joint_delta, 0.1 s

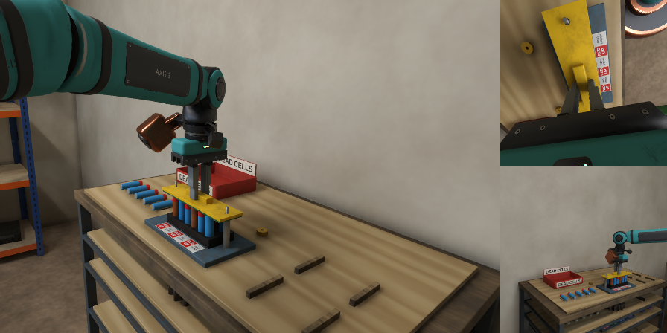R joints 8 -11 109 0 82 -60, 541 -71 113, 0 0 -100, -79 62 0, 17. Base. Camera -169 -297 377, 95 16 -26, 18 -98 5

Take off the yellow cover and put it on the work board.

R500499490500511500491 B500500500
